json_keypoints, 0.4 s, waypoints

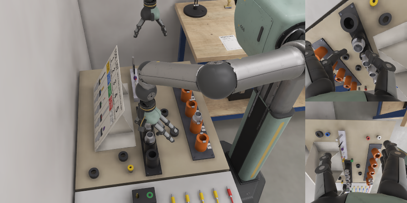R 419 -409 1134, 0 1 -100, -100 1 0, 126, tips 0 -75 145, 23 74 147, 0 74 147, -23 74 147. L 541 101 1016, -7 4 -100, 79 -60 -8, 46, tips 0 33 145, 23 -102 129, 0 -31 147, -23 -102 129. Base. Camera 707 760 1951, -17 -65 -74, -97 24 1
{"right": {"points": [418.8, -409.8, 1254.2, 491.8, -409.1, 1134.1, 345.7, -408.3, 1134.2], "thumb": [0.0, -75.3, 145.1], "index": [23.0, 73.7, 146.7], "middle": [0.0, 73.7, 146.7], "ring": [-23.0, 73.7, 146.7]}, "left": {"points": [549.1, 96.5, 1135.5, 567.2, 81.2, 1013.3, 515.0, 120.7, 1018.3], "thumb": [0.0, 32.7, 145.0], "index": [23.0, -102.4, 129.2], "middle": [0.0, -30.6, 146.7], "ring": [-23.0, -102.2, 129.4]}, "base": [0.0, 0.0, 0.000]}

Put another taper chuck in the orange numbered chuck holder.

{"right": {"points": [418.2, -409.2, 1254.4, 491.2, -408.5, 1134.4, 345.1, -407.6, 1134.4], "index": [23.0, 73.6, 146.8]}, "left": {"points": [550.8, 96.5, 1135.5, 569.5, 81.4, 1013.5, 517.5, 120.9, 1018.2], "thumb": [0.0, 33.5, 145.3], "index": [23.0, -102.5, 129.3], "middle": [0.0, -30.5, 146.7], "ring": [-23.0, -102.3, 129.3]}, "base": [0.0, 0.1, 0.000]}
